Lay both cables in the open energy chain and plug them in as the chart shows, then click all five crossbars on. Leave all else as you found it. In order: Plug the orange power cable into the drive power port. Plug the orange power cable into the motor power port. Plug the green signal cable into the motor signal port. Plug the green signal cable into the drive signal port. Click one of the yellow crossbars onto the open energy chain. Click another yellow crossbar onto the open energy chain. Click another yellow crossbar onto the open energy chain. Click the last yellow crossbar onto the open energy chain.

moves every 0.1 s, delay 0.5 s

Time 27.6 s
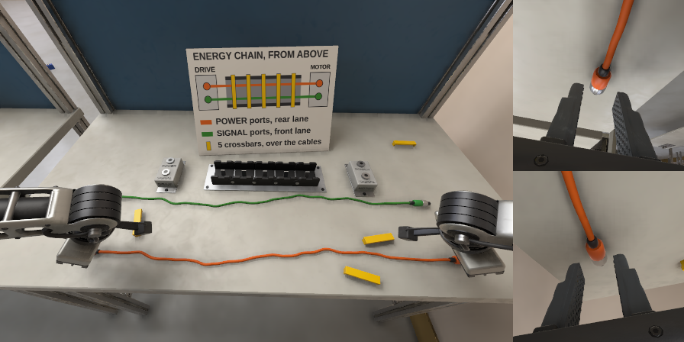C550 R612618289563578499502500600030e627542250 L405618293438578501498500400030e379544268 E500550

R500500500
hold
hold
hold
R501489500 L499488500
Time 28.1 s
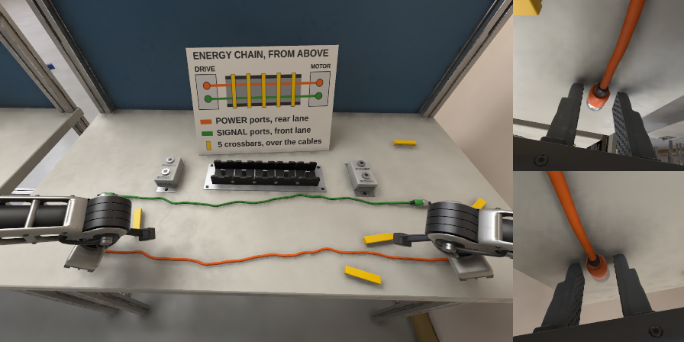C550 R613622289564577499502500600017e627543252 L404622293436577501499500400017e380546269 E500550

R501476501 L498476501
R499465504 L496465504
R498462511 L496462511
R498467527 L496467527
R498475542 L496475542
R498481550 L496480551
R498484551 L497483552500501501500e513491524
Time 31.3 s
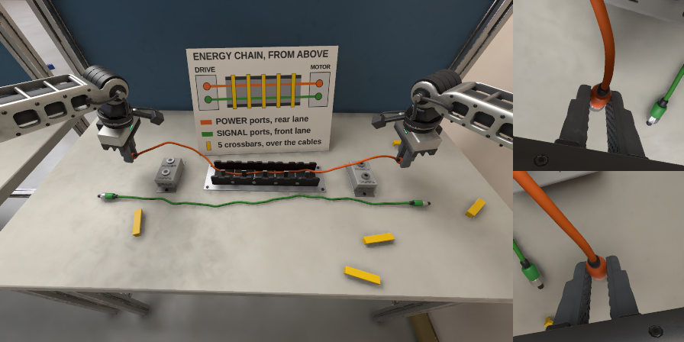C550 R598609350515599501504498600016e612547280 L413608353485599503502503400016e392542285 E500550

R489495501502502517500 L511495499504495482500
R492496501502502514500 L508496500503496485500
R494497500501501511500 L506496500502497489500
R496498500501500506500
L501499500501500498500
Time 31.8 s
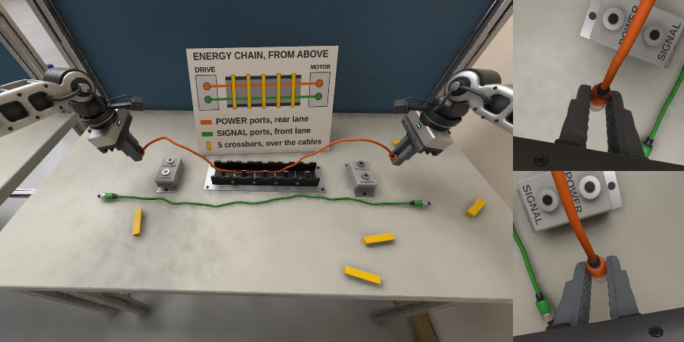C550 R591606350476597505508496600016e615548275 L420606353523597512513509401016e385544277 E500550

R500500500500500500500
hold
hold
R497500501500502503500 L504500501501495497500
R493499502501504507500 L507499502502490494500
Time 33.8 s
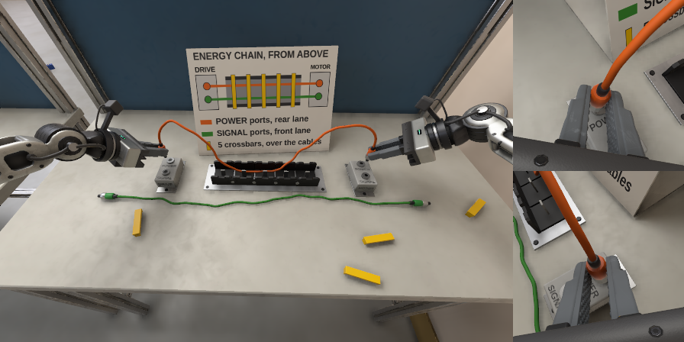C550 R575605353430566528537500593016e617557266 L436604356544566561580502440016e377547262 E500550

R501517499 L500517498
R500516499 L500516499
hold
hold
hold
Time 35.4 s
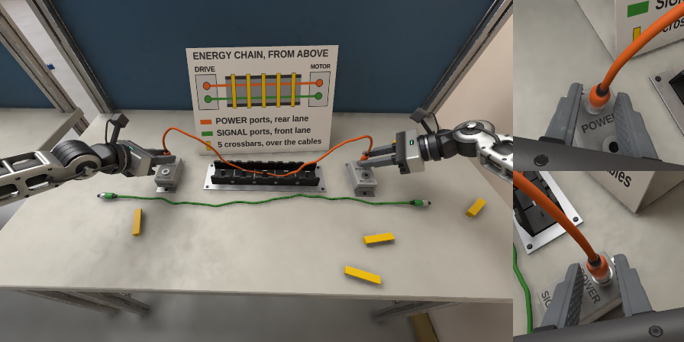C550 R574610353428563531540500592030e616559266 L437610356542562566584500445031e378551262 E500550

R514479495498489495500 L493486499499516501500
R512484490498487491500 L495488499498518502504
R512492475497486483500 L497490498498518502500
R513498461496487475504 L497492497498518503500
R514503454495489470500 L495493491498520505500
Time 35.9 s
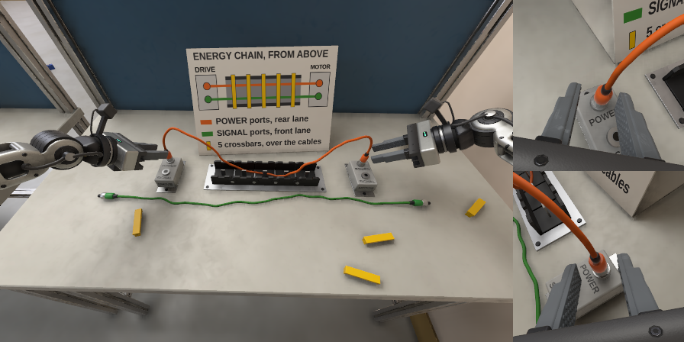C550 R579601352428564526534500594040e618555267 L433602354548564560578501437034e376545260 E500550

R514507455496491469500 L493494486497521509503
R516512464496493468500 L490498477495522515500
R518516473496495467500 L487502467494523521500
R518518485497498469500 L485505462493523525500
R517518495498500473500 L482507462493521528503
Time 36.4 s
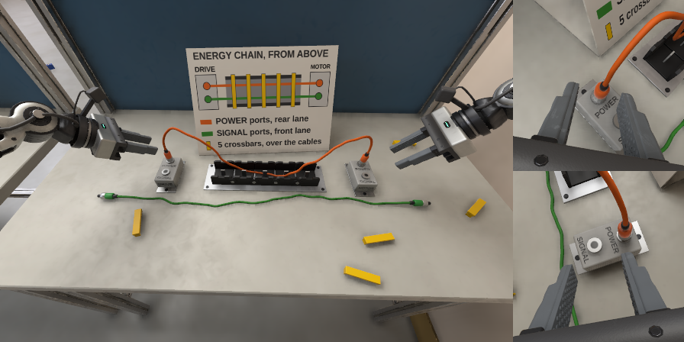C550 R586597337451587506511499599044e623546262 L430597352561569539553501415038e377545263 E500550

R514515501499501478500 L479511468494518530500
R510511502500501484500 L475515475495514532500
R506506501500500491500 L473518486496508532500
R502503500500500496500 L473519496498503530500
R501501500 L478517501500501524500
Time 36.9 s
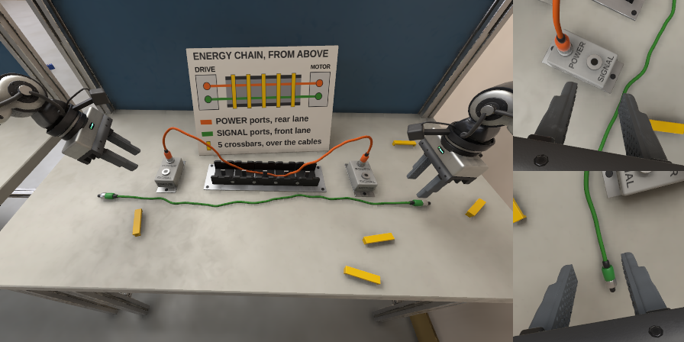C550 R595605325505600499504501600044e624544261 L423598336540591508513503401044e377541264 E500550

L484512502501500518500
L491507501500500511500
hold
hold
hold
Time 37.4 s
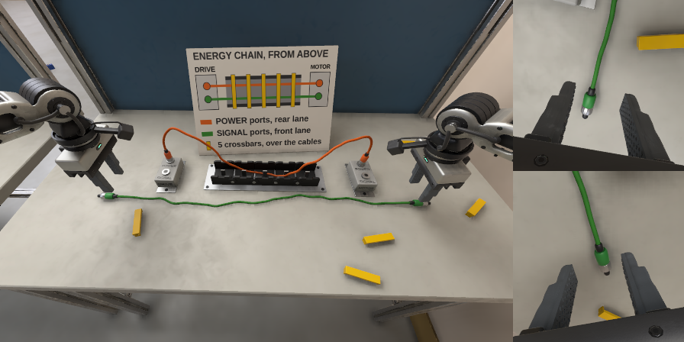C550 R598608325521598499505500600044e622546263 L410606329488599500499500400044e379541268 E500550

R504504500499500494497 L496504500501500506496
R508509499499499487490 L492509500501500513491
R511513500499499481494 L489513500500500519500
R512514500499499478496 L486514501500500522495
R512515500499499478500 L486515501501501522500
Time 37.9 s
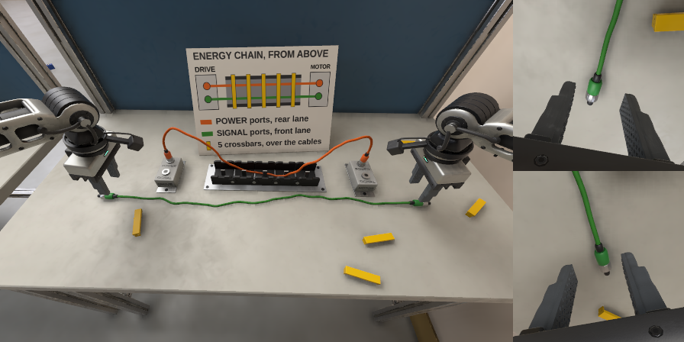C550 R598608325521598499505500600044e622546263 L408608329479598500499499400044e380542270 E500550

R511514500499499480500 L488514500501501520500
R509513500500499485500 L491513500501500515500
R506513500500499491500 L494513500500500509500
R504513499500499496500 L496513500500500504500
R503513499 L497513500
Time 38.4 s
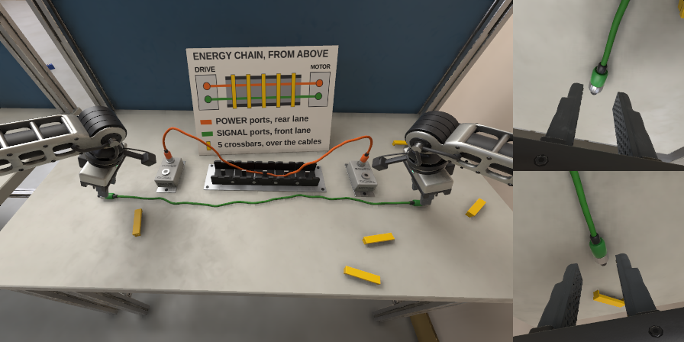C550 R604615325551586498503501600032e617551270 L402614330448586501498500400030e385546277 E500550

R502508500500500500500
R500503500500500500470 L500503499500500500470
hold
hold
hold
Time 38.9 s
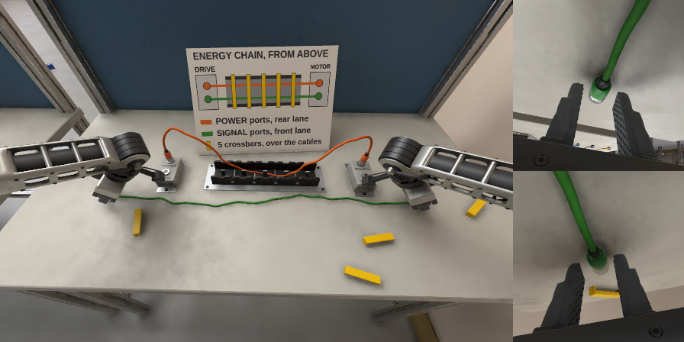C550 R607622325564577498502500600030e614555272 L398621330435576501498500400030e390550280 E500550

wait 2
R501488500 L499488501
R502475501 L499475501
R503463502 L499462502
R504457506 L500457505
R506459518 L502459517
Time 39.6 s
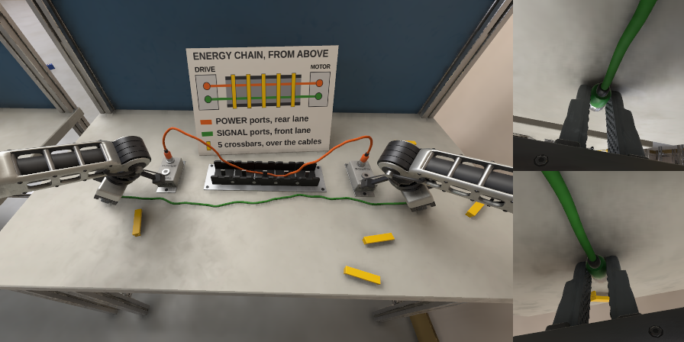C550 R607622325564577498502500600016e614556272 L398622329435576501498500400016e390551280 E500550

R507468530 L503468528
R505488535 L504487534
R503507532 L503507532
R501519521 L502519521
R499522510 L502522509
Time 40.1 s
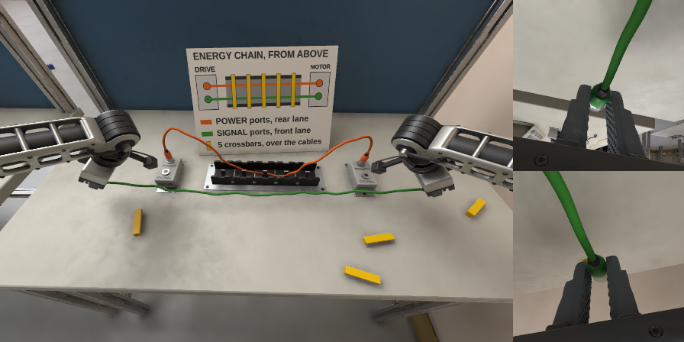C550 R609604329564577499502500600016e617549273 L399604333436577502498501400016e387544280 E500550

R495517502501499501500 L505517502500501499500
R492510500501500503500 L509510500500501496500
R490505500500500508500 L510505499500500492500
R489502500500500513500 L510502500500500487500
R488500500500500517500 L511501500500500483500
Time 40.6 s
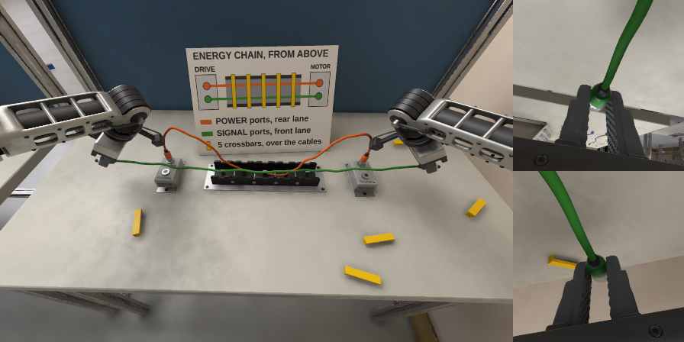C550 R610606342564577498502501600016e610551281 L400606345436576501499500400016e396545288 E500550

R488500500500500519500 L512500499500500481500
R487500500500500519500 L513500499500500481500
R487499501500500520500 L513499500500500480500
R487498501500500521500 L513498500500499480500
R487497500500499521500 L513497500500499479500
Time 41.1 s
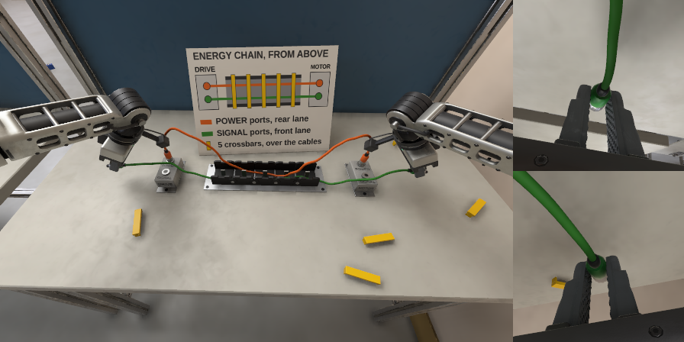C550 R605609342550587499502501600016e611551279 L405609346450587501498500400016e394546286 E500550

R486496500500499522500 L514497500501499478500
R485496500499499523500 L514496499501498477500
R486495501499499523500 L515495499501498477500
R486495500499499522500 L514494500501498477500
R487495500499498521500 L513495500501498479500
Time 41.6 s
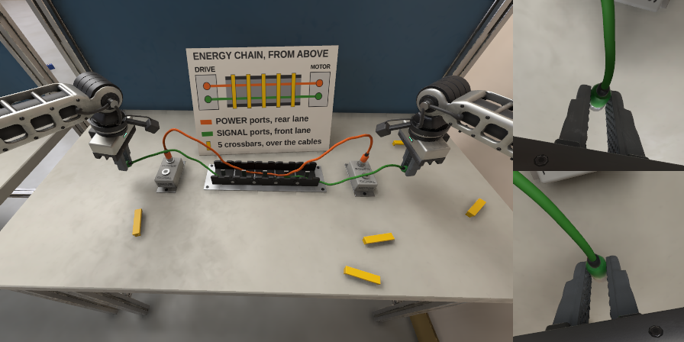C550 R598609342515599499501501600016e614550275 L412608346485599501499501400016e389545281 E500550

R488495500499498519500 L512495500502499481500
R490495500499499516500 L509496500501499484500
R493496500499500512500 L507497500501499488500
R496498500 L504498500
R498500500500500502500 L501499500500500498500
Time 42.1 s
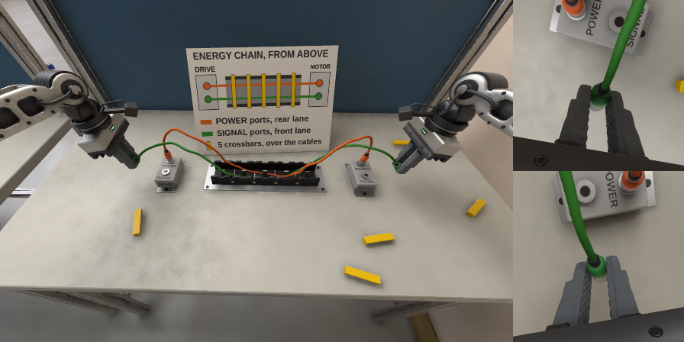C550 R591606342474597497497503600016e616551273 L420606345525597504504503400016e384547275 E500550

R500500500
hold
R500500500500499501500 L501500500500500499500
R496499500500498505500 L505499499501498495500
R490498500499496510500 L510499499501495490500
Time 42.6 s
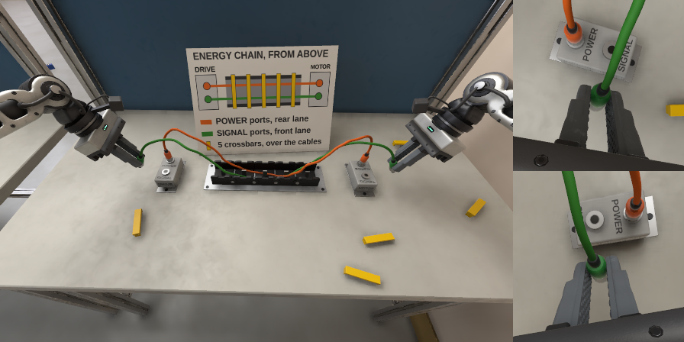C550 R587604342458590495496503600016e615552273 L423604345542591506505504400016e383548272 E500550

R486498499499494515500 L515498498501493485500
R483498500498492518500 L518497498502492481500
R482498500498492519500 L519499498502491481500
R481499500499492517500 L518500499501491483500e496505489
R484502499500493513500 L516502500501492486500
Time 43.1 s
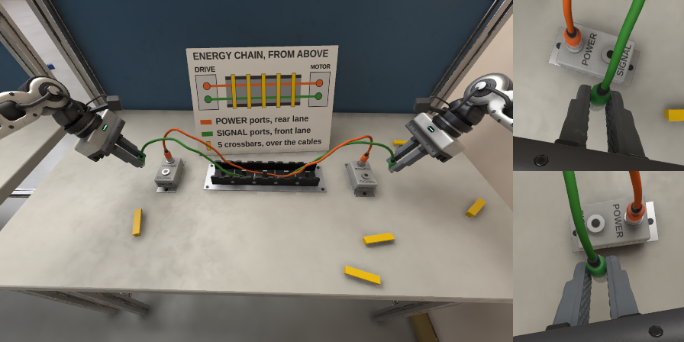C550 R586604342451587493493503600016e614553274 L425604345548587508509504400016e382549271 E500550

R487504500500494509500 L514504499501494490500
R491507500500496505500 L509507499500496495500
R495509500500498502500 L505509500500497498500
R498512500 L502511500500499499500
R499513500 L501513500
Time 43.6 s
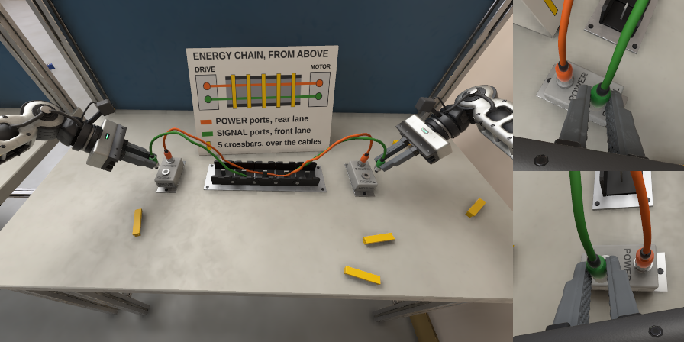C550 R577604342429568483478501598016e607558280 L434604345571568519525501403016e380553265 E500550

R500514500500500500500 L500515499
R501516500 L500516499
R500514500 L500515499
hold
hold
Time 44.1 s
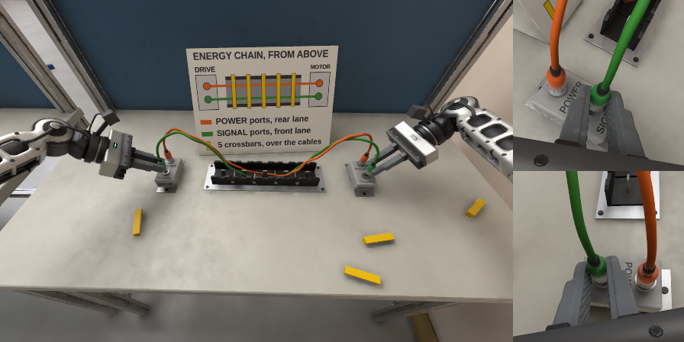C550 R574608342426564480474500597016e604560283 L437608345573564523529500404016e381556264 E500550

R501505500499500499500 L501506499499500501500
R501500500500500500515 L501501500500500500515
L501500500
R501499500
hold
R501498500 L498498500
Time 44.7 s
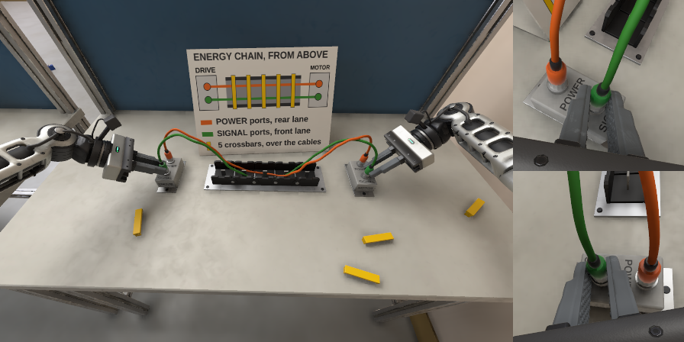C550 R574610343425563480474499597016e602561285 L437610345574563523530501404016e382557265 E500550

R506491501 L493490499
R512481501500501500505 L488481498500501500505
R516474501500504498500 L484474498500505502500
R516470501500508497514 L485471499499509503514
R510465503500512495500 L491466501498512506500
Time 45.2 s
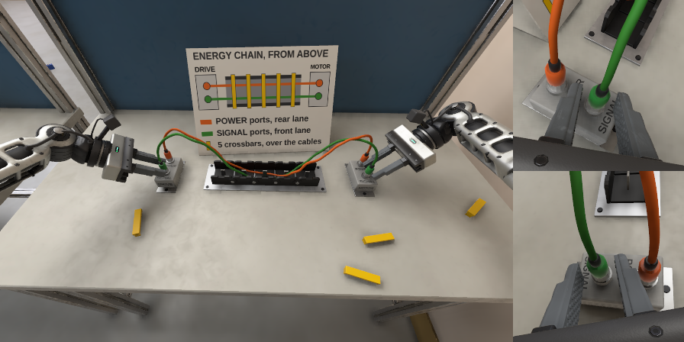C550 R574610342425563480474499597031e603560283 L437610345574563523529501404031e381556264 E500550

R501461502500514492520 L499462502498514508519
R490459502500514491500 L509459504498512509500
R480460503500512490516 L519460505499509510516
R469467504500510489500 L530467504499506511500
R461477504500507488511 L539477504499503512512
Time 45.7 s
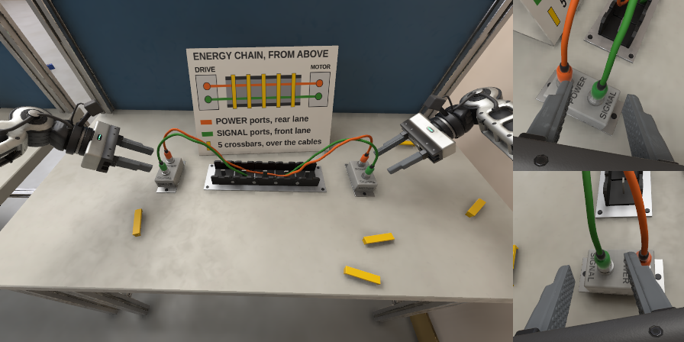C550 R581598343426566487482500598050e611555278 L430598344574565516521501402050e380551265 E500550

R456488504499505489500 L545487503499500512500
R454495503499504489508 L547494502499499512508
R457498503499503490500 L543498501500498511500e519491523
R463498503499502491505 L538499501500498509505
R471499502500501493500 L530499500500498507500
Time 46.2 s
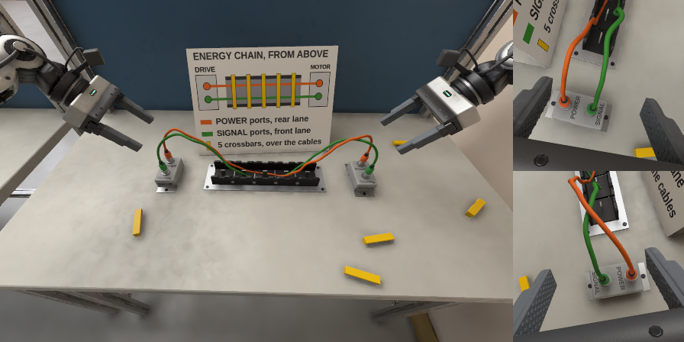C550 R571578344439579502504500600097e616548274 L440578346562578502504500400097e386544278 E500550

R479500501500501495500 L522499500500499505500
R489500500 L511499500
L504500500500500501500
hold
R500500500
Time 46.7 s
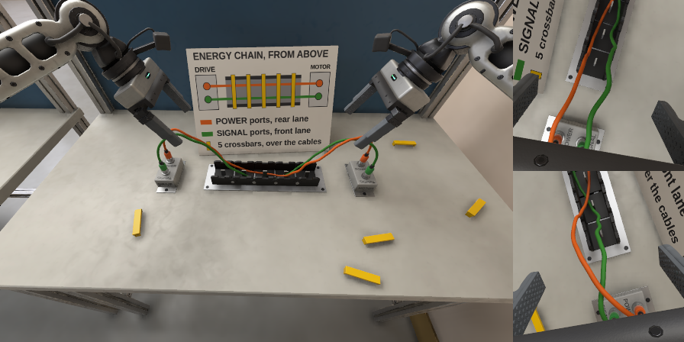C550 R549576346455589504510500600110e608547284 L462576347545589503506500400110e396540289 E500550

R502500500500500500481 L499500500500499500492
R509500500500499503500 L494498497500491502500
R518500501500499506468 L488496492499482504491
R528501501501498509500 L482495488497473505500
R533501501501498511465 L477497484494467506500
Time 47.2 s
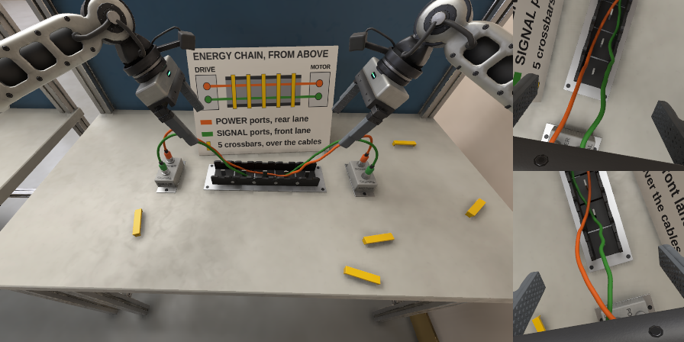C550 R545576346458591504511500599110e606547286 L466576347542591503507500400110e398540291 E500550

R535501501501498512500 L474499482493463506500
R535502501501498512471 L474500481492462505500
R533505501501498512500 L474500481491462505500
R531509501501498512500 L474500481491462505500
R528518501501497512500 L474502480491462505500
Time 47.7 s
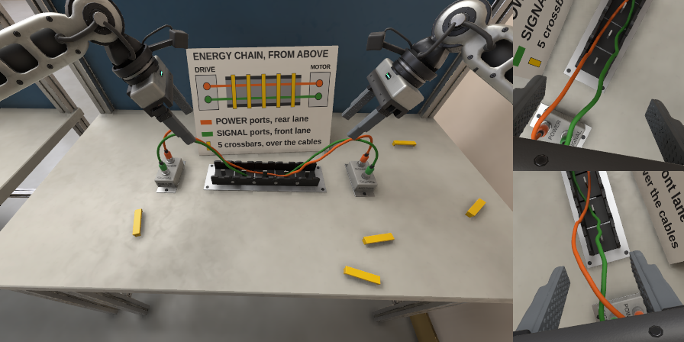C550 R554576346449586504508500600045e612548280 L460574343534593512537498407096e391537286 E500550

R524524501500497512500 L475503479491462504500
R517524501500498511500 L476504480491462504500
R511519500500499508500 L477506481491462503500
R505511500 L479509482490462502500e492497489
R501503500e501498500 L481512482490462500500
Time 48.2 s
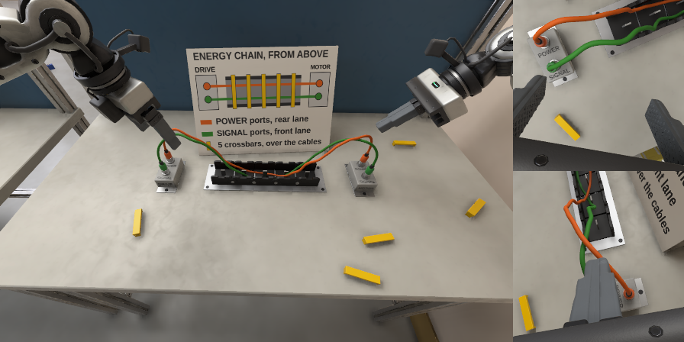C550 R571579347431572503504500600000e615551274 L447574333515598515588494453096e384535278 E500550

L483516484491462498500
R500499500501500500500 L486520485492462497500
R500501500 L488524487492462496500
L489525488493462494500
L490525489494462493500
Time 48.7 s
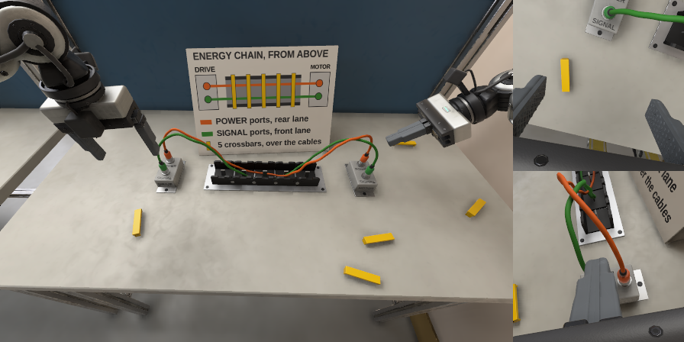C550 R578587347421562501502500600000e613554275 L434577323503600504597497522096e380533272 E500550

L490525489495462492500
L490525490496462492500
L490525491497463492500
L491523492499465492500
L491521493499468492500
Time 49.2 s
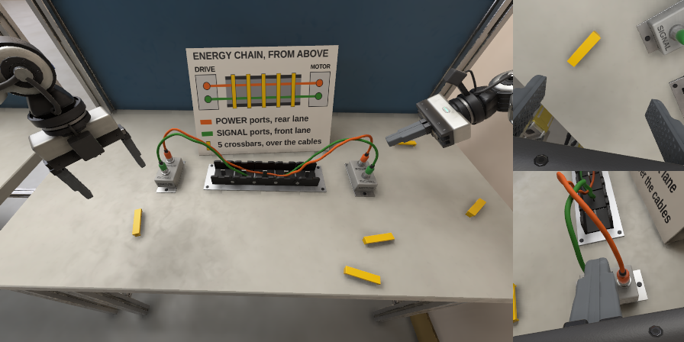C550 R578588347421561501502500600000e614554274 L427589315512599494559497581096e375536261 E500550

L493516495499475494500
L495511497499482496500
L497506498500491498500
L499502499500497499500
L500500500
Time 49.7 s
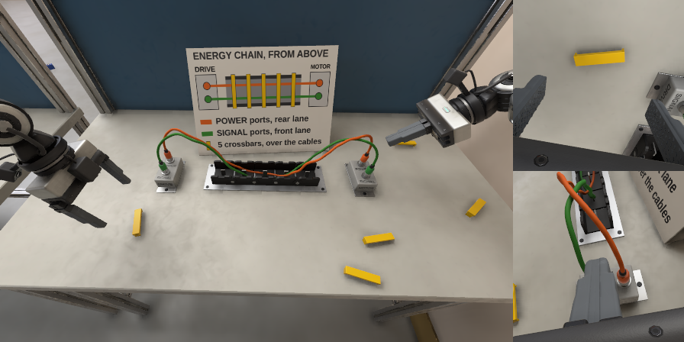C550 R578588347421561501502500600000e614553274 L422602310529596503495498600096e371535246 E500550

hold
R499501500 L500502500500500500496
R491507499 L503509501
R482514498 L506518502500500500495
R477518498 L507524503
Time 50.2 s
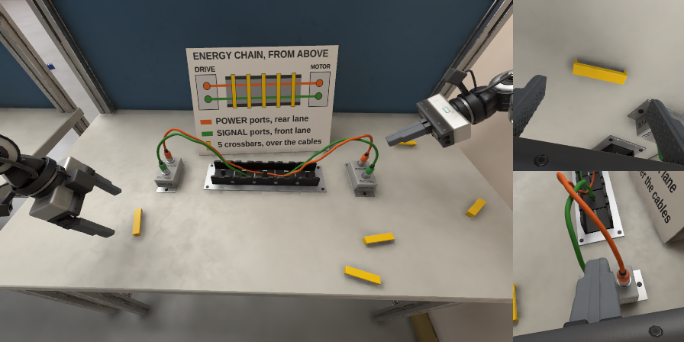C550 R578588347421562501502500600000e614553275 L421606309533594509473500596096e370534243 E500550

R477517500500500499514 L508525503
R478513500500500496507 L507522502
R479507500500500493511 L506517502
R481500499499500488500 L505514502
R482493498499500484505 L504512501501500500503
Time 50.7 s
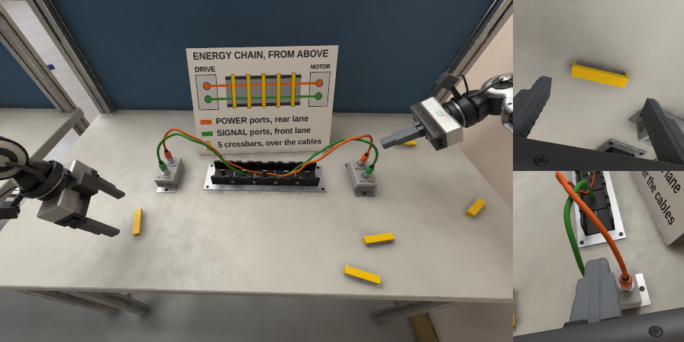C550 R573592346421562501502500600000e613556274 L422611310533594509473500596087e371536246 E500550

R483490499500500482500 L502507500
R485491499500500484504 L501503500500500500495
R488494499500500487500 L500500500
R491496499500500491500 L500500500500500500460
R495497500500500495500 L500499500500500500460
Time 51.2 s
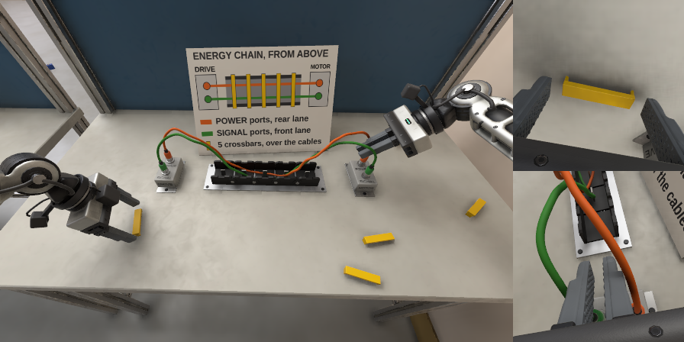C550 R562596346430572501501500600016e612555275 L425621311533594509473500596088e372541250 E500550

L500500500500500500490
R500500500 L500500500500500500490
L500500500500500500490
hold
hold
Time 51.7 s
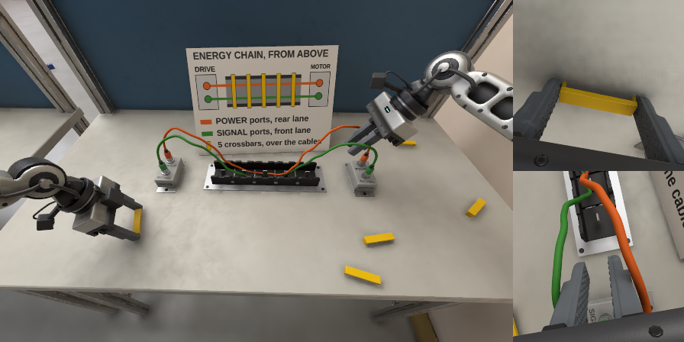C550 R555592346449586501502500600020e611552279 L426623311533594509473500596068e372541250 E500550

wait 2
L501488500
L506476500
L523470501500502501500
L541471503500504500500
L552473504500505500500e510505531
L557475504500505500500
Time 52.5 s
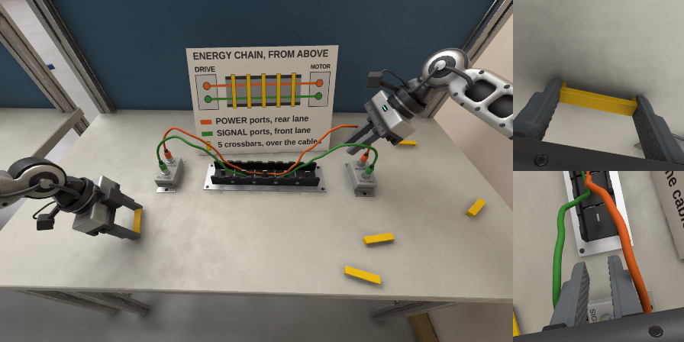C550 R555592346450587501502500600020e611552279 L426621311533594510473500596068e372540250 E500550

L558476504500505500500
L558476504500505499500
L558479508500505499500
L558482513500505500500
L557487520500505500500e544501549
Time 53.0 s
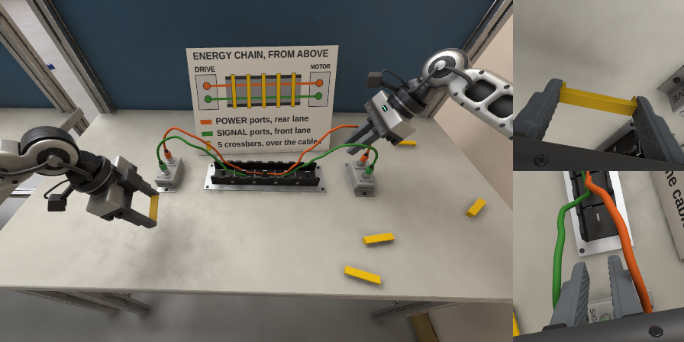C550 R555592346450587501502500600020e611552279 L447606312533594508479499598068e376541261 E500550

L556491526500505500500e547501544
L554495530500505499500e552501539
L552498533500505499500
L551499535501504500500
L551499535501504500500
